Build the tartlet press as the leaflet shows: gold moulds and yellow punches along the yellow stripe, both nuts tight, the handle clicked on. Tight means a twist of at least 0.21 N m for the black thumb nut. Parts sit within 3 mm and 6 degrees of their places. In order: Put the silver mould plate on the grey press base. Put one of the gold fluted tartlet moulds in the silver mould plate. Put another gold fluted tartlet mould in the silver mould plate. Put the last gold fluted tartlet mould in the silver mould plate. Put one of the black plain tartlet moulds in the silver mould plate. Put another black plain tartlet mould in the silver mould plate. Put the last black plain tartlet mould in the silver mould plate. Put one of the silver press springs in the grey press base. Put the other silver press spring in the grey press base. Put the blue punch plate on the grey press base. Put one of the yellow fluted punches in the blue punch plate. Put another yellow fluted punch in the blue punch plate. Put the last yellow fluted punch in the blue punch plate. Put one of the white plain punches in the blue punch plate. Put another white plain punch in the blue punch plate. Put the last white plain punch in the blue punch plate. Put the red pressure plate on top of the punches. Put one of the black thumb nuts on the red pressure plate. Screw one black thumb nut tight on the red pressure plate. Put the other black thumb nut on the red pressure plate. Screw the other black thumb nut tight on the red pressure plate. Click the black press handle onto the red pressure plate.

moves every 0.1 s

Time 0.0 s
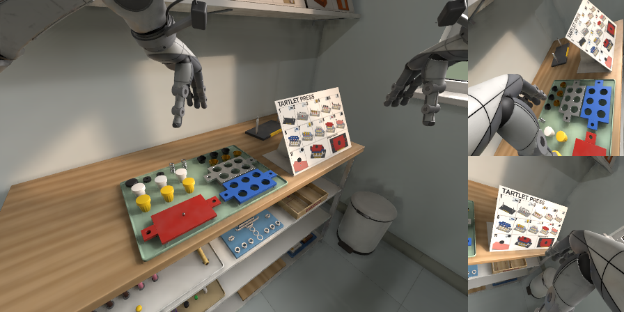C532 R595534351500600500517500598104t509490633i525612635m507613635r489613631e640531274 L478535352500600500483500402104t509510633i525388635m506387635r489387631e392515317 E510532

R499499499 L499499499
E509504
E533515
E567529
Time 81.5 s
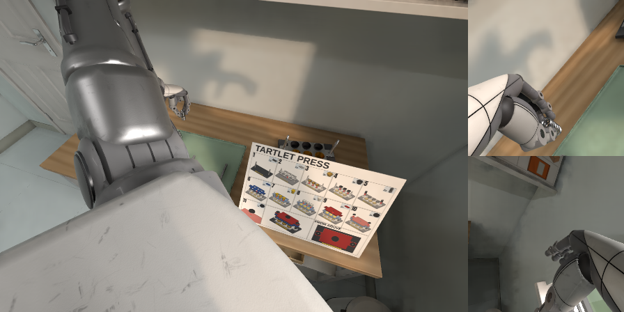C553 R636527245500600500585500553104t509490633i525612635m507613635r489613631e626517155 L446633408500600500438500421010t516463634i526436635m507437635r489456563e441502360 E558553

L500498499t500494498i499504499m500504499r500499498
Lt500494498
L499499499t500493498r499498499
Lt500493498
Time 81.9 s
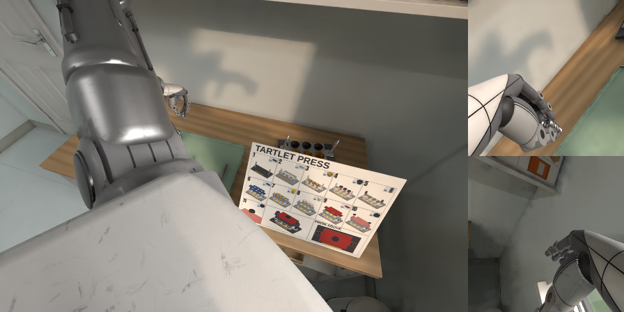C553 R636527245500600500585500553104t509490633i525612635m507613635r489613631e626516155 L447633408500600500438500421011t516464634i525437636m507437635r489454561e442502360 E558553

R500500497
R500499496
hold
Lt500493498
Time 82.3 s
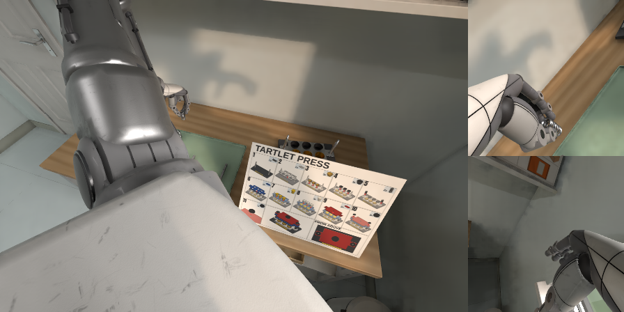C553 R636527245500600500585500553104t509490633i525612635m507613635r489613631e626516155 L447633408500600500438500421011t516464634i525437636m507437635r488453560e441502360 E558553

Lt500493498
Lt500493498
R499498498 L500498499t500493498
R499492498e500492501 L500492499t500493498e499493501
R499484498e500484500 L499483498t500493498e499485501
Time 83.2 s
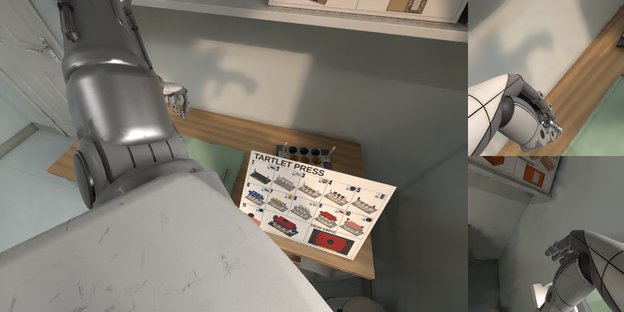C553 R636525245500600500585500553104t509490633i525612635m507613635r489613631e626517155 L447631408500600500438500421011t516464634i526437636m507437635r488453560e442502359 E558553

R500479499e500479501 L500478499e499479500
R499480499e500480500 L499479499e499480500
R499484498e501482499 L499484499e497484502
Re501490499 L499491498e496492502
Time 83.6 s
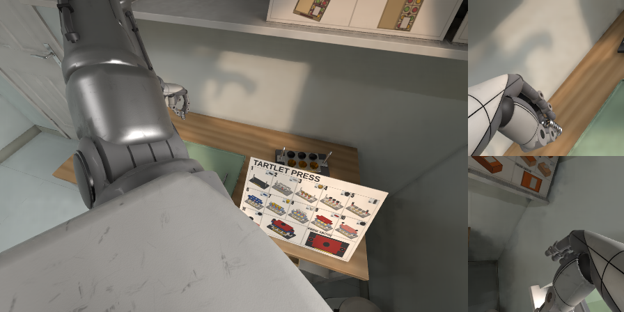C553 R636527245500600500585500553104t509490633i525612635m507613635r489613631e626517155 L446633408500600500438500421011t516464634i526437636m507437635r488453560e442503360 E558553

L500497498
R500500498
hold
hold
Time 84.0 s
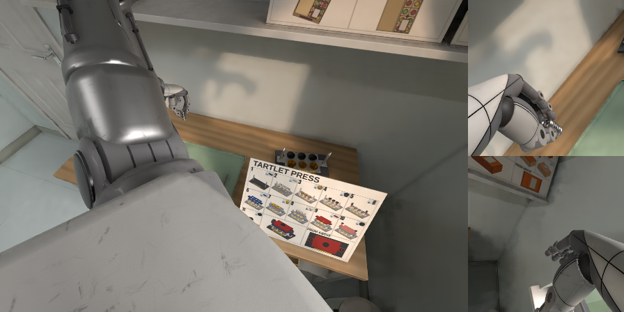C553 R636527245500600500585500553104t509490633i525612635m507613635r489613631e626517154 L447633408500600500438500421011t516464634i526437636m507437635r488453560e441502360 E558553

B500500499
B500496491
B500490477
B499483461
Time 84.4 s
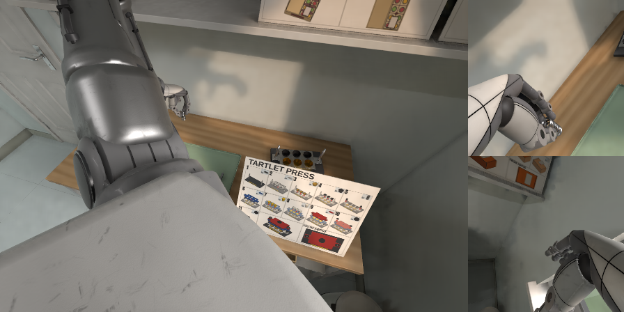C553 R636527244500600499585500553104t509490633i525612635m507613635r489613631e627516155 L447634407501600499438500421011t516464634i526437636m507437635r488453560e440502358 E558553

B499477447
B498473436
B498471430
B498470430
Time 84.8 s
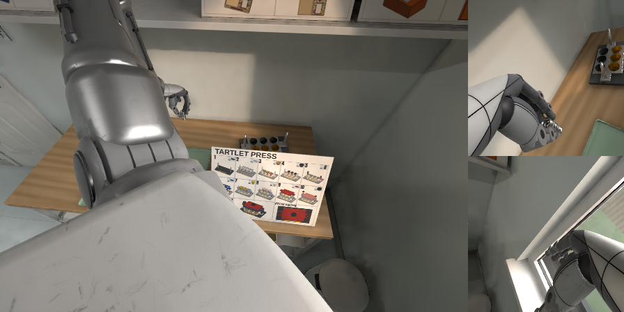C553 R636528244499600500585500553104t509490633i525612635m507613635r489613631e625517159 L446632408500600500438500422011t516464634i526437636m507437635r488453560e436502360 E558553

B498472433
B498476442
B499481454
B500487470
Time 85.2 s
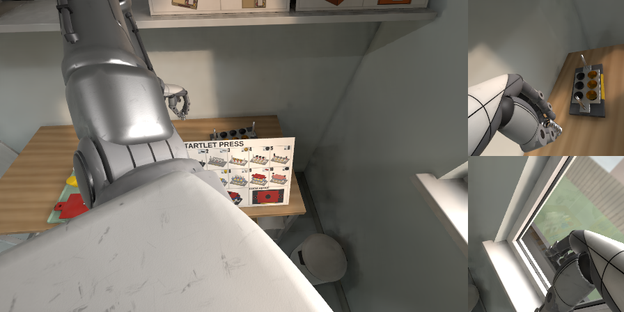C553 R636527245500600500585500553104t509490633i525612635m507613635r489613631e625516158 L446632408500600500438500421011t516464634i526437636m507437635r488453560e439502361 E558553

B500494486
hold
hold
hold
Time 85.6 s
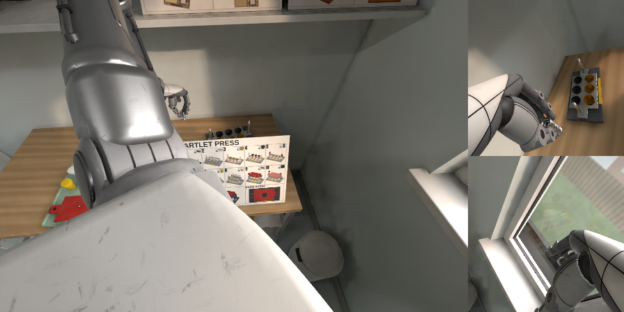C553 R636527245500600500585500553104t509490633i525612635m507613635r489613631e626516154 L447633408500600500438500421011t516464634i526437636m507437635r488453560e441502359 E558553

hold
L500497497501500500500
hold
hold
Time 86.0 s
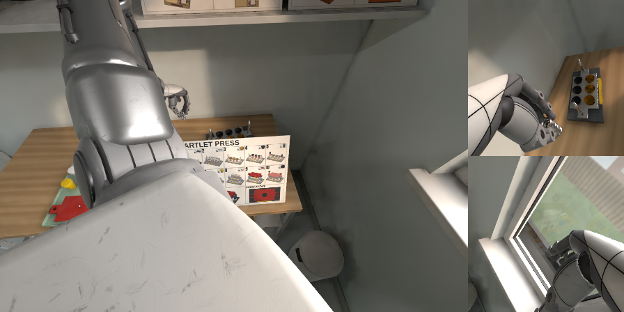C553 R636527245500600500585500553104t509490633i525612635m507613635r489613631e625517155 L446633408500600500438500422011t516464634i526437636m507437635r488453560e441502360 E558553

hold
hold
L505492496500503500500
L513486491500507500500
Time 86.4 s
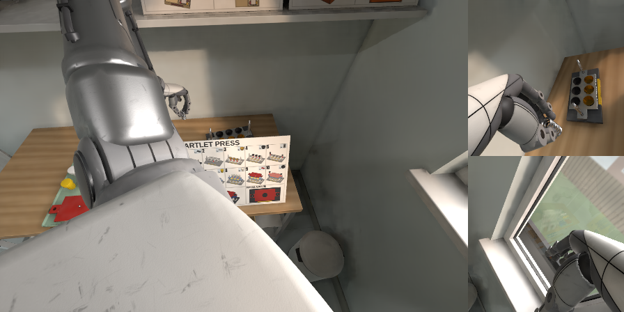C553 R636527245500600500585500553104t509490633i525612635m507613635r489613631e626516154 L448631407500600500436500423011t516464634i526437636m507437635r488453560e442501359 E558553

L523490484500512500500
L531500480500517500500
L534506479500519500500t501493498m499504497
L535508480499519500500t501492498i499504498m499505497
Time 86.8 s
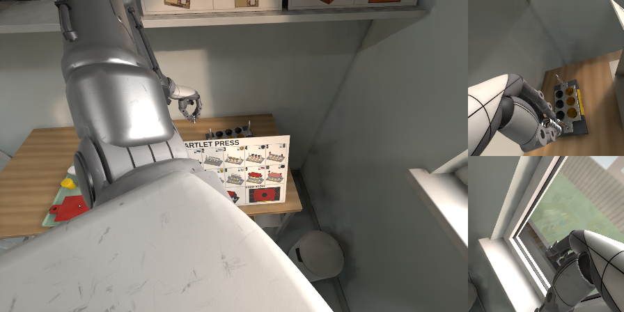C553 R636527245500600500585500553104t509490633i525612635m507613635r489613631e625516155 L460632400499600500419500441011t516464634i526437636m507437635r488453560e444499359 E558553

L539510484499519499500t501490497
L543512491500518499500t501490497i499504498
L546514502500516499500t501490497i499505499
L547514511500514499500t501490497
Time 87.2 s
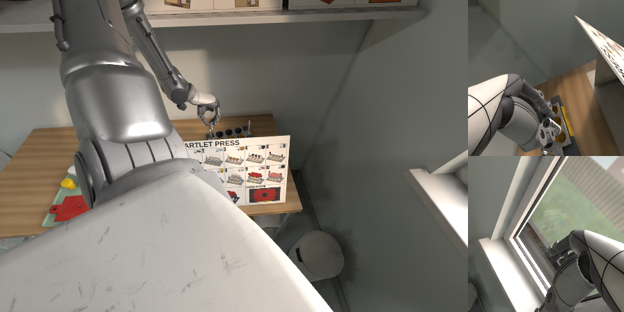C553 R636527245500600500585500553104t509490633i525612635m507613635r489613631e625516155 L479638398500600500407500463010t516463634i526437635m506437634r488453560e439505361 E558553

L536510513500509500500t501490497
L523506512500504500500
L516504510500502499500
L515503511501502499500
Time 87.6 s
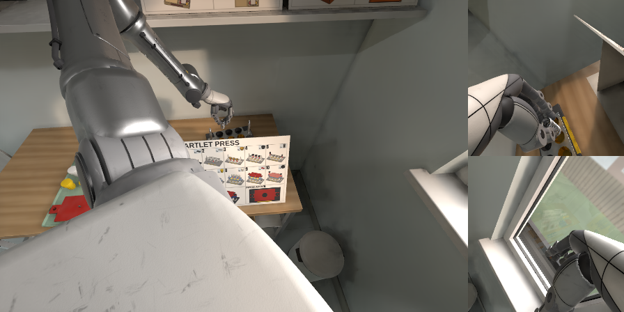C553 R636527245500600500585500553104t509490633i525612635m507613635r489613631e626516154 L490641403499600499405499469010t516463634i526437636m506437634r488453560e431517363 E558553

L514503512501502499500t501491497
L513503513501501499500t501493498i499504498m500503499
L513503513t501492498m500504499
Re501501501 L513504511500501499500t501494499i499503499m500503499e498525507
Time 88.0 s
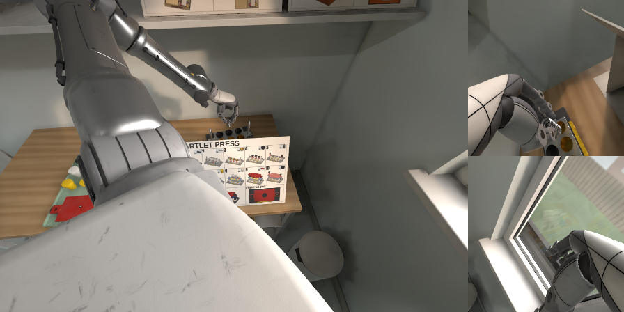C553 R636528245500600500585500553104t509490633i525612635m507613635r489613631e626517154 L495644408500600501405500470010t516464634i526437635m506437635r488453560e425529364 E558553

L512504510499502499500t501493498i499504499e506521508
L512503509t501491498m500504499e509517508
L512501511500501501500t501490497i499505498m500505498e510514509
L517506517t501492498i499504499m500504498e516517512
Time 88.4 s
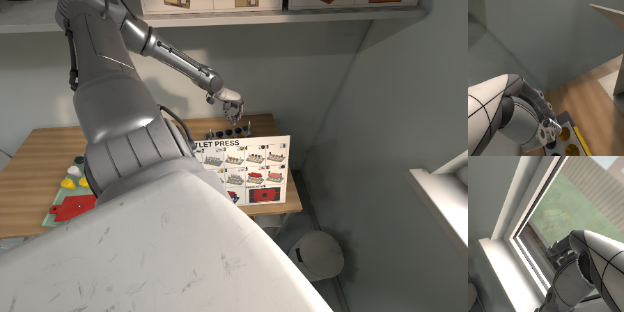C553 R636527245500600500585500553104t509490633i525612635m507613635r489613631e626517154 L500645413500600499404500472010t516463634i526437635m506437635r488453560e427534366 E558553

L527510528501501500500t500494498e526524517
L534512536501502500500t500493498e534531520
L537513538501502500500t501492497e537536519
L531516532t501490497i499505498m500504498e534535514
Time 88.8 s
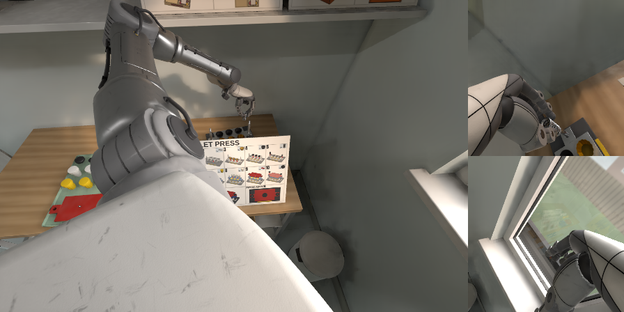C553 R636527245500600500585500553104t509490633i525612635m507613635r489613631e626516154 L515652428500600499403500475010t516464634i526437636m506437635r488453560e440546374 E558553

L522519522501501500500t501490497m500505498e527533509
L511520512t501490497e520527505
L502521503t500490497e512523502
L499522499t500490497e507523500
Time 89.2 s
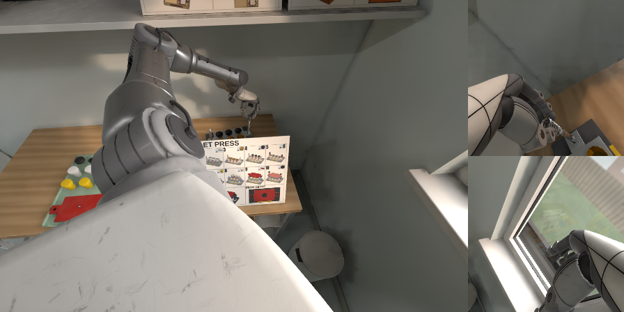C553 R636528245500600500585500553104t509490633i525612635m507613635r489613631e625517154 L520662433500600499403500476010t516463634i526437635m507437635r488453560e448558376 E558553

L499526498t500492498i499504499m500504499e505527498
L499531499t500494499i499503499m500503499e507532497
L499536500t500493499e510536495
L499532499t500497499i500502499m500502499e510534495
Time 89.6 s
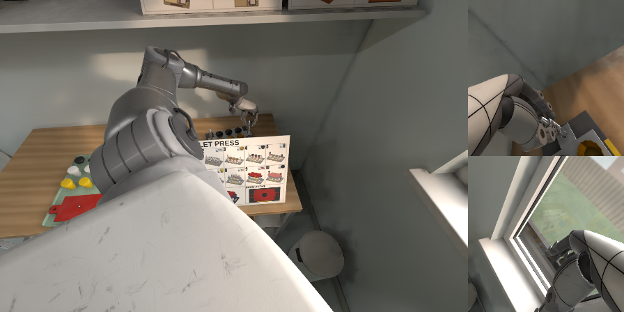C553 R636527245500600500585500553104t509490633i525612635m507613635r489613631e625517154 L520675433500600499403500476011t516464634i526437635m507437635r488453560e450571375 E558553

L499523499t500500499i500501500m500500499e508526495
L499512499i500499500m500499500e505515496
L499505499t500501500e504508498
L499500499i500499500m500499500e502504499
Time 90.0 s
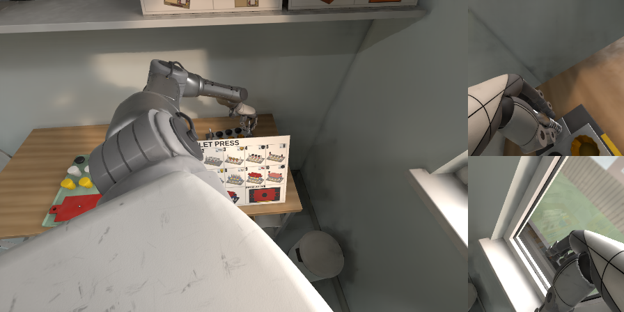C553 R636527245500600500585500553104t509490633i525612635m507613635r489613631e625517154 L520681433500600500403500476014t516465634i526435636m507436635r488453560e452578373 E558553

Lt500502500i500499500m500498500e513498504
Lt499505500i500495500m500493500r500501501e514497504
Lt499508500i500489499m500490500r500502505e514497504
Lt499509500i499489499m500491500r501503507e514497504
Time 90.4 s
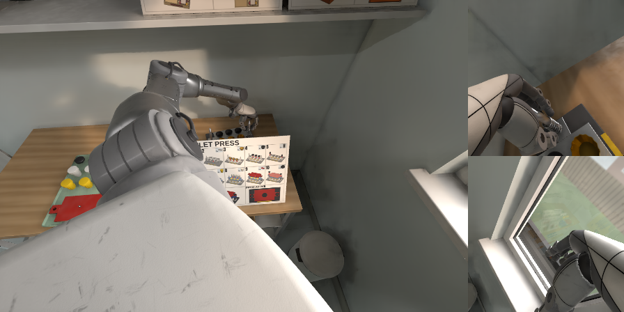C553 R636527245500600500585500553104t509490633i525612635m507613635r489613631e625517154 L520681433500600500403500475028t515472634i526427635m507427635r489455564e452578373 E558553

Lt499505500i499494500r501502507e514497504
Lr500501505e502502500
L501498498r500500503e502501500
Lr500500502e503500500
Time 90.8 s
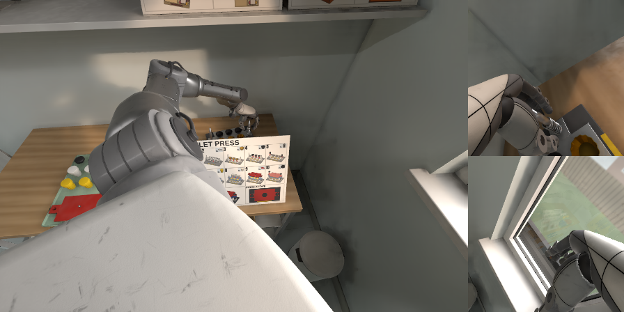C553 R636527245500600500585500553104t509490633i525612635m507613635r489613631e625517154 L520680433500600500403500476035t514475634i525423635m507424635r489457570e452578373 E558553

Le503500500
Le503502500
L500498498e502502500
hold
hold
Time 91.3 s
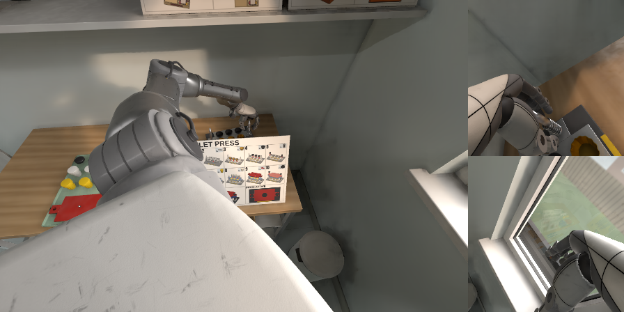C553 R636527245500600500585500553104t509490633i525612635m507613635r489613631e625517154 L520680433500600500403500476035t514475634i525423635m507424635r489457571e452578373 E558553

L499489499
L499479499
L500473499
L500472498
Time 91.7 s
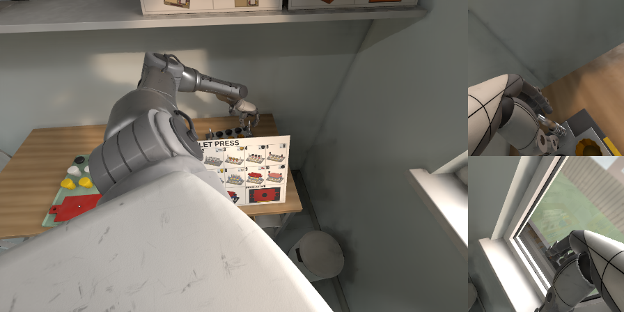C553 R636527245500600500585500553104t509490633i525612635m507613635r489613631e625517154 L520674433500600500403500475035t514475634i525423635m507424635r489457571e449572374 E558553

L499471498
L495471499500499500500
L480473499500495500500
L462477498500491500500e477467496
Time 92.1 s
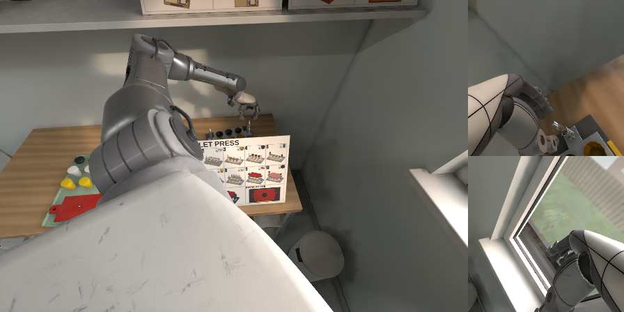C553 R636527245500600500585500553104t509490633i525612635m507613635r489613631e625517154 L516662433500600500404500473035t514475634i525423635m507424635r489457571e443561374 E558553

L450487497500489500500e475470493
L444496497499487500500e477477492
L443503497499487500500e480484492
L444504498500487500500
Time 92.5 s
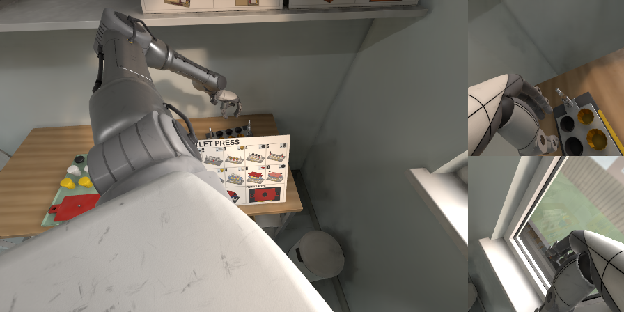C553 R636527245500600500585500553104t509490633i525612635m507613635r489613631e626516155 L495659433500600500410500456035t514475634i525423635m507424635r489457571e434549371 E558553

L444505498500487500500
L443506498500487500500
L442504498500487500500
L443504497500487500500
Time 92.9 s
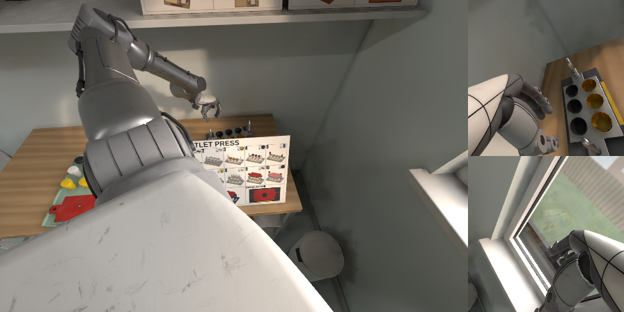C553 R636527245500600500585500553104t509490633i525612635m507613635r489613631e625517154 L474662432500600501419501441035t514475634i525423635m507424635r489457571e424547366 E558553

L443505497499487501500
L443506497499487501500
L442505497500487500500
L442504496500487500500
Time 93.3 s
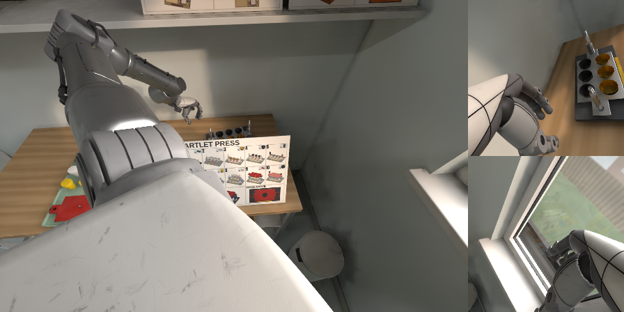C553 R636527245500600500585500553104t509490633i525612635m507613635r489613631e626517154 L447665432500600500434500425035t514475634i525423635m507424635r489457571e415548360 E558553

L443505495500487500500e475510481
L444505494500488500500e476511480
L443505492501488501500e478510480
L444504491501488501500e480510481
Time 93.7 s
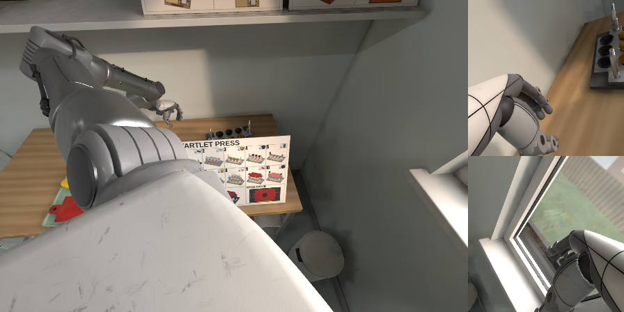C553 R636528245500600500585500553104t509490633i525612635m507613635r489613631e626517154 L424668430500600500448500414035t514475634i525423635m507424635r489457571e404553351 E558553

L445505489500488500500e481510479
L445505488500489500500e482513479
L445505486500490500500e484514480
L446506483501490500500
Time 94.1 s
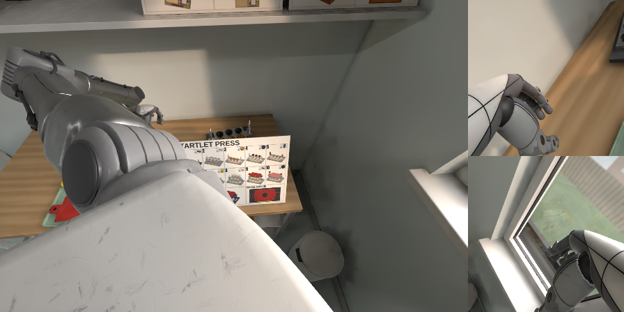C553 R637528245500600500585500553104t509490633i525612635m507613635r489613631e626517155 L400670426500600499463500407035t514475634i525423635m507424635r489457571e396558342 E558553

L447505480501491501500
L448505476500492501500
L451504473500493500500
L453504468500494500500
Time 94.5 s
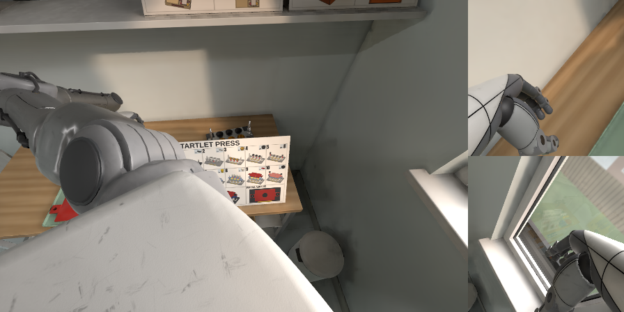C553 R637528245500600500585500553104t509490633i525612635m507613635r489613631e626517154 L381672418500600500473500404035t514475634i525423635m507424635r489457571e389564331 E558553

L455504465500496500500e486511471
L456505463501496500500e487512471
L457505462501497500500
L459505463500497500500
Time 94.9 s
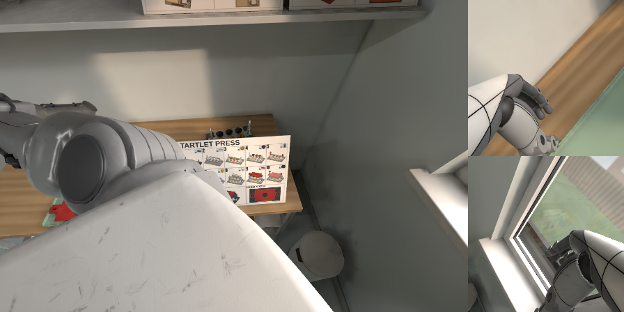C553 R637527245500600500585500553104t509490633i525612635m507613635r489613631e626517155 L362674404500600500480500402035t514475634i525423635m507424635r489457571e384569318 E558553

L466509470500497500500
L476512478
L487509488
L496503496
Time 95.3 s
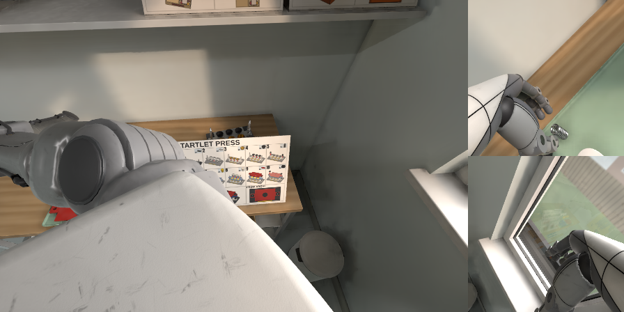C553 R637527245500600500585500553104t509490633i525612635m507613635r489613631e627517155 L349679393501600500483500402035t514475634i525423635m507424635r489457571e383577312 E558553

hold
hold
hold
hold
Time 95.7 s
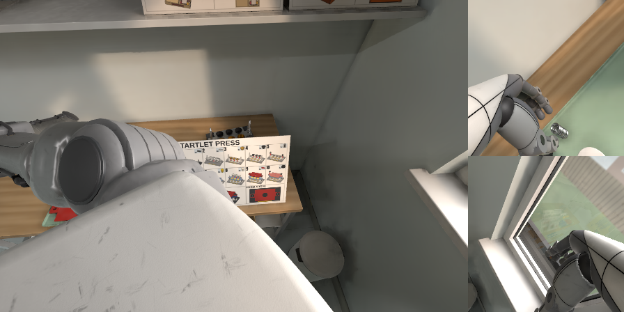C553 R637527245500600500585500553104t509490633i525612635m507613635r489613631e626517155 L349679393500600500482500402035t514475634i525423635m507424635r489457571e383576312 E558553

hold
L500500500
hold
L500499499
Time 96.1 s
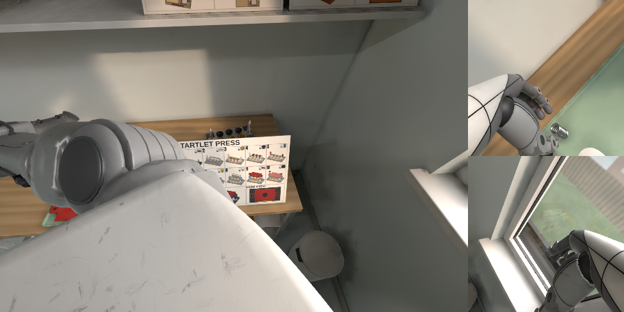C553 R637527245500600500585500553104t509490633i525612635m507613635r489613631e626517155 L349679393500600500482500402035t514475634i525423635m507424635r489457571e384577313 E558553

hold
hold
L500504499
L501511499500499500500t500499500i500501500m500501500
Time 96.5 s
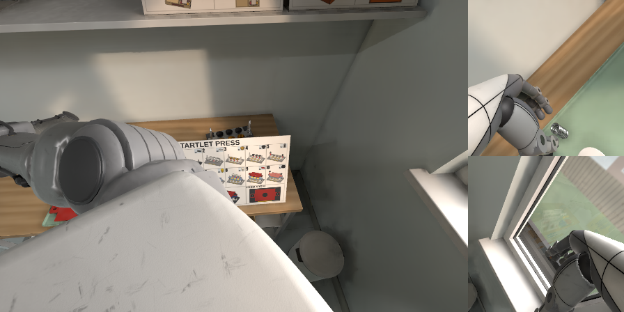C553 R637527245500600500585500553104t509490633i525612635m507613635r489613631e626517155 L349680393500600500482500402035t514475634i525423635m507424635r489457571e384578313 E558553

L501517500t501496500i500505500m500505500
L500518499t501492500i500508500m500508500
L500511498t502490500i500510500m500510500
L500503498t502490500i500510500m500510500
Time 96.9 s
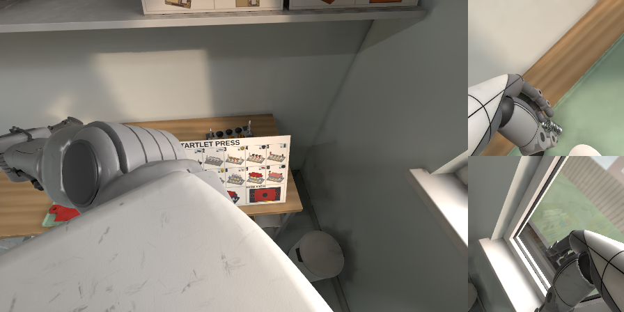C553 R637527245500600500585500553104t509490633i525612635m507613635r489613631e626517155 L350686393500600500483500401023t515469634i525430635m507430635r489457571e387585315 E558553

Lt500498500i500505500m500505500
Lt500502500i500501500m500501500
L501497499500501500500t500497499i500501499m500501499
L507489501500503500500t501491497i499503498m500503498r500500497e494486499
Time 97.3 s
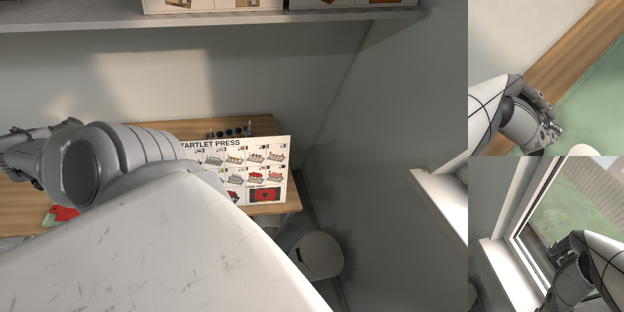C553 R637527245500600500585500553104t509490633i525612635m507613635r489613631e626517155 L350686393500600500483500401014t516466634i525436636m507436636r489457571e387584315 E558553

L515480503500507500500t501489497i499505498m500505498
L528480505500513500500t500491498r500500497
L538485507500517500500t500492498m500505498r500500497
L543487509500519500500t500492498r500500497
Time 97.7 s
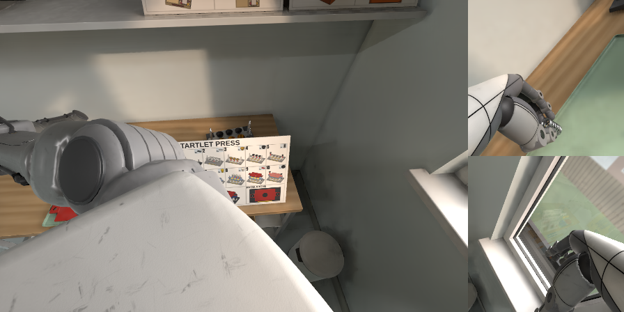C553 R637527245500600500585500553104t509490633i525612635m507613635r489613631e627517155 L360680395499600500467500406011t516464634i525437635m507437635r489457567e383575313 E558553

L545488509500520499500t500492498r500500497e499488506
L545488509500520499500t500492498r500499497e500489509
L545488510500520499500t500491497r500499497e502491510
L544488509500520499500t500491497r500499497e503494512
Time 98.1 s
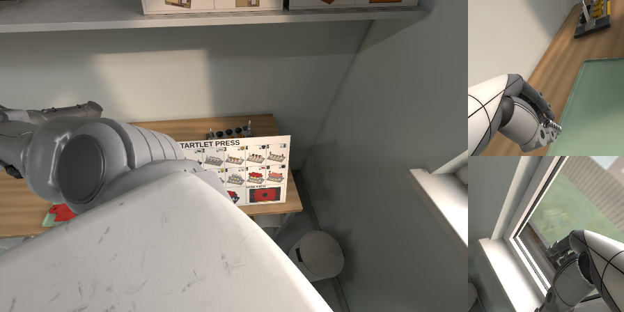C553 R637527245500600500585500553104t509490633i525612635m507613635r489613631e626517155 L379675399499600500441500419011t516464634i525437635m507437635r489456563e383570316 E558553

L544488509500520499500t500491497r500499498e505493513
L544488509500520499500t500492498
L544488509500520499500t500492498r500498499
L544488509500520499500t500492498
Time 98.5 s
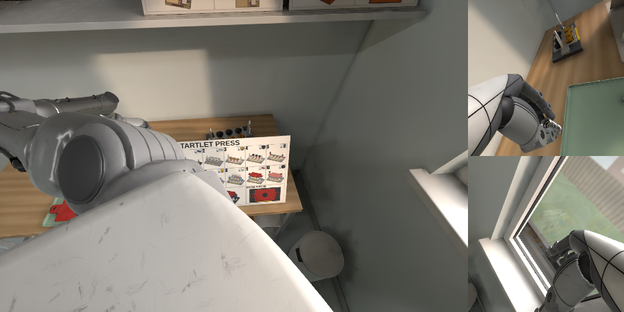C553 R637528245500600500585500553104t509490633i525612635m507613635r489613631e626517155 L398671404500600500420500439011t516464634i525437635m507437635r489454561e385568322 E558553

L544488509500520500500t500491498e510494521
L544488509500519500500t500491497
L544488509500519500500t500492497
L543488508500519499500t499492497
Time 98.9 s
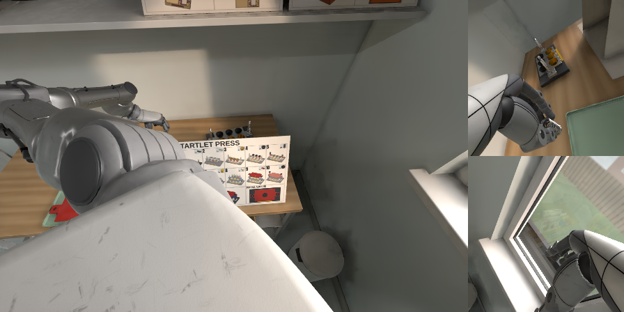C553 R637528245500600500585500553104t509490633i525612635m507613635r489613631e626517155 L417666408499600500407500465011t516464634i525437635m507437635r489453560e389566330 E558553

L544488509499520499500t499492498e517501525
L544488509499520500500t499492498e519500527
L544488509500520500500t499492498e520501526
L543488509500519500500t499491497e521503525
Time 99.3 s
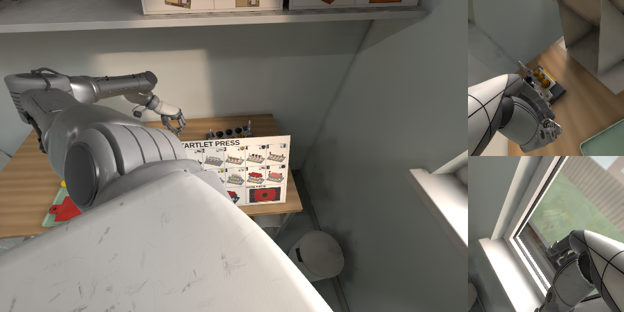C553 R637527245500600500585500553104t509490633i525612635m507613635r489613631e626517155 L435662412500600500400500493011t516464634i525437635m507437635r489453560e396566341 E558553

L543488509500519499500t499491497e524504527
L544488508500520499500t499491498
L544487508500520500500t499492498
L544488508500519500500t499492498
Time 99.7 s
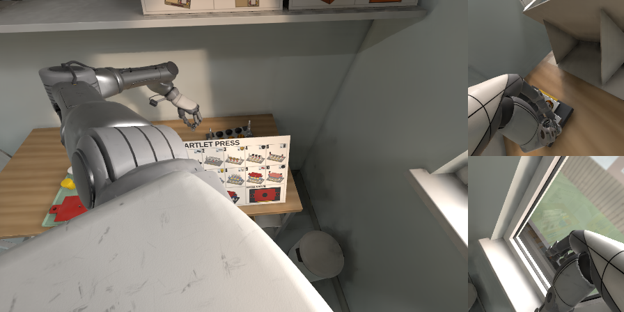C553 R636527245500600500585500553104t509490633i525612635m507613635r489613631e626517155 L454657416500600500402500522011t516464634i525437635m507437635r489453560e406568351 E558553

L543489509500519500500t499492497
L537496507500517500500t499491497
L530503506500513500500t499492497
L517513502500507500500t499492498
